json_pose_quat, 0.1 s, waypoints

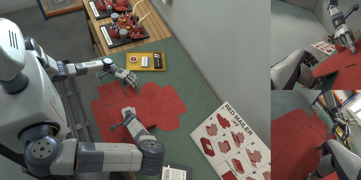R 417 14 14, 12 0 -99, 5 100 1, 67, tips 14 -10 124, 14 100 125, 6 44 70, -10 41 62, -21 40 56. L 514 198 46, 39 -69 -61, -30 53 -79, 45, tips 15 -17 125, 21 -77 126, 4 -77 126, -12 -78 122, -27 -79 109. Camera 254 -497 1181, 20 50 -84, 93 -37 0
{"right": {"position": [0.417, 0.014, 0.014], "rotation": [0.062, 0.025, 0.998, 0.003], "gripper": 0.067, "thumb": [0.014, -0.010, 0.124], "index": [0.014, 0.100, 0.125], "middle": [0.006, 0.044, 0.070], "ring": [-0.010, 0.041, 0.062], "little": [-0.021, 0.040, 0.056]}, "left": {"position": [0.514, 0.198, 0.046], "rotation": [0.113, -0.231, 0.867, -0.427], "gripper": 0.045, "thumb": [0.015, -0.017, 0.125], "index": [0.021, -0.077, 0.126], "middle": [0.004, -0.077, 0.126], "ring": [-0.012, -0.078, 0.122], "little": [-0.027, -0.079, 0.109]}}

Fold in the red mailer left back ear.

{"right": {"position": [0.418, 0.011, 0.007], "rotation": [0.060, 0.026, 0.998, 0.001], "gripper": 0.051, "thumb": [0.015, -0.001, 0.126], "index": [0.015, 0.094, 0.127], "ring": [-0.010, 0.041, 0.063]}, "left": {"position": [0.515, 0.186, 0.060], "rotation": [0.117, -0.235, 0.864, -0.430], "gripper": 0.044, "thumb": [0.015, -0.018, 0.124], "middle": [0.004, -0.076, 0.125], "little": [-0.027, -0.080, 0.109]}}
